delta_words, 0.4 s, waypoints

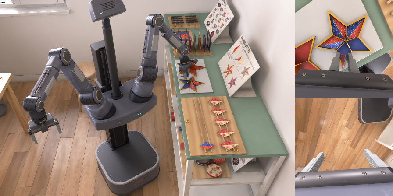R -537 1063 871, 0 100 0, 86 0 51, 110. L 253 1293 1606, 15 98 -10, -56 0 -83, 20. Base. Camera 1355, -2 68 73, 100 3 0

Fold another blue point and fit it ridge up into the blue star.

R right 0 L down 11 near 2 close 6 B500500499
